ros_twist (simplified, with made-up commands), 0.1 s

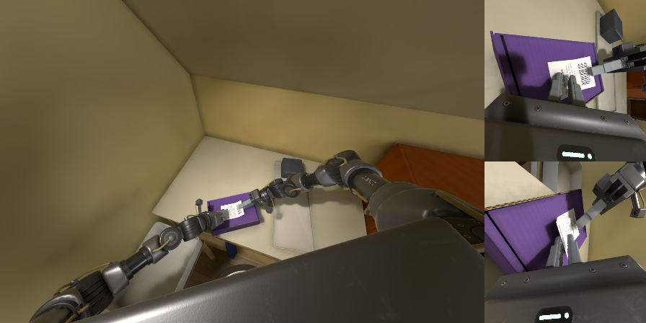R 446 -95 97, -2 87 -50, 1 50 87, 10. L 442 -4 95, 42 -66 -62, -43 -75 50, 13. Base. Camera 123 -18 876, 61 -15 -78, -24 -97 0

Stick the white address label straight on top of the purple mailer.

right_twist: {linear: {x: 0.004, y: -0.079, z: 0.057}, angular: {x: 0.00, y: 0.00, z: 0.00}}
right_gripper: {position: 0.010}
left_twist: {linear: {x: 0.000, y: 0.000, z: 0.000}, angular: {x: 0.00, y: 0.00, z: 0.00}}
left_gripper: {position: 0.013}
cmd_vel: {linear: {x: 0.000, y: 0.000}, angular: {z: 0.00}}
